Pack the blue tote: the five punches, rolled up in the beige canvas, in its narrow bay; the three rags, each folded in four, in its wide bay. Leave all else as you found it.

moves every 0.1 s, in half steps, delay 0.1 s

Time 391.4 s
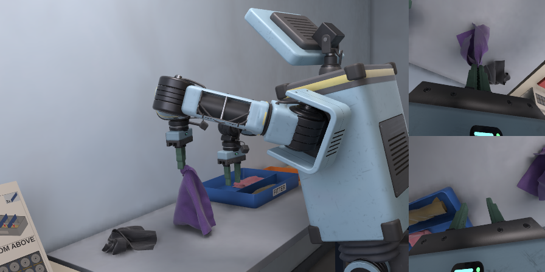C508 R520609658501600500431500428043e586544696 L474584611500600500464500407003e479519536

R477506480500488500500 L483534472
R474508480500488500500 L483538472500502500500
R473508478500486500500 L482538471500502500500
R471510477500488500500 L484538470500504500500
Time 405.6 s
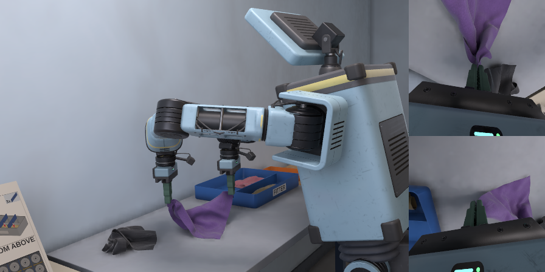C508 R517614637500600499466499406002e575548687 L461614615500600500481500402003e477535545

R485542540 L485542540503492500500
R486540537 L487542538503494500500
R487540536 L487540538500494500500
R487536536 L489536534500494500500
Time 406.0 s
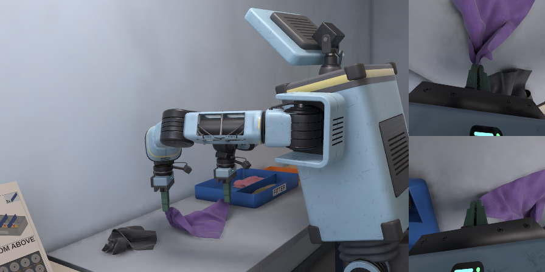C508 R514623646500600499466499406002e577553687 L458623624500600500487501401003e479543555

R492522522 L493522521
R498506507 L497508505501498502500
L499500498
hold
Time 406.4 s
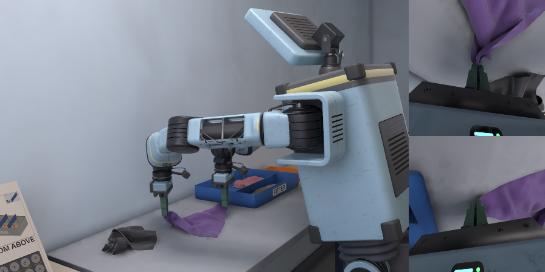C508 R512628651500600499466499406002e577556688 L456628629500600501490501401003e482547561

hold
hold
L498498501
R499500498 L498498501
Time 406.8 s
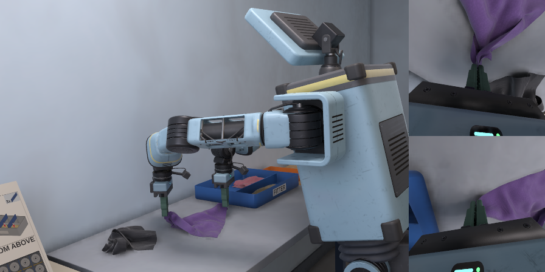C508 R512628651500600500466499406002e577556688 L456628629500600501490501401003e482547561

hold
hold
hold
L500500500500500500509
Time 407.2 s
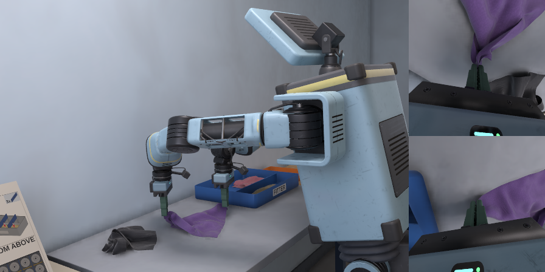C508 R512628651500600500466499406002e577556687 L456628629500600501490501401003e482547561

L500500500498500501520
hold
L500500500499498498512
hold
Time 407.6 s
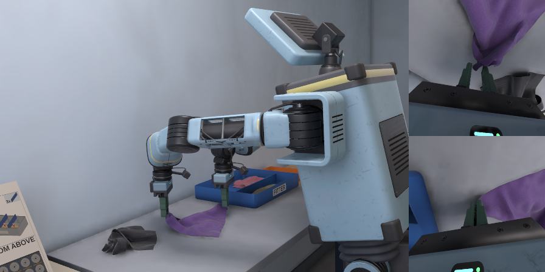C508 R512628651500600500466499406002e577556687 L456628629500600500490500400030e482547562

L500500500500500500500
L499488496
L499474488500500500505
L499460483
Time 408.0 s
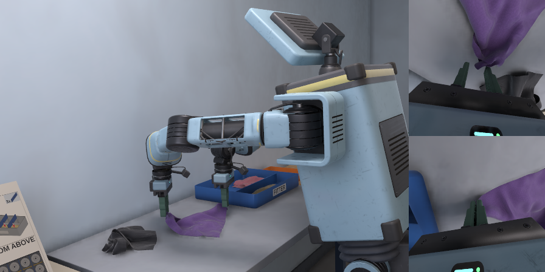C508 R512628651500600500466499406002e577556687 L456626628500600500491500400040e482547561

L500452477500500500503e488460471
L506456475
L511468476
L523484474
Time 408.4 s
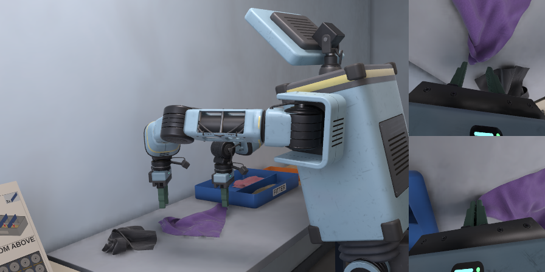C508 R512628651500600500466499406002e577556688 L457617624500600500491500400043e479539555

L535494470500502500500
L548500464500504500500
L557502460500504500500
L568504457499504498500
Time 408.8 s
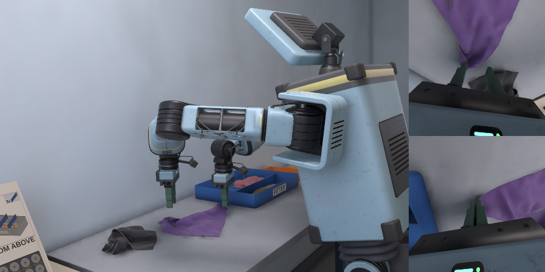C508 R512628651500600499466499406002e577556688 L466616617500600500489500401043e477535547

L569502458499504498500
L566502461e498482471
L560506466500502500500
L553508474500504500500
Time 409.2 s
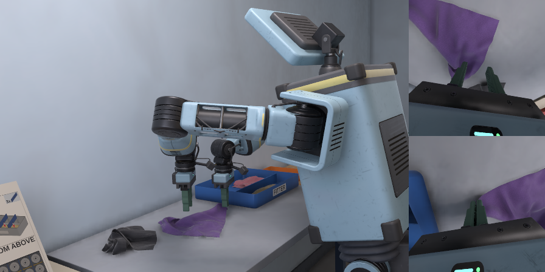C508 R512628651500600500466499406002e577556688 L480617608500600500486500401043e476532538

L549510479499506498500
L548514483499506498500
L544520485
L544524488500504500500
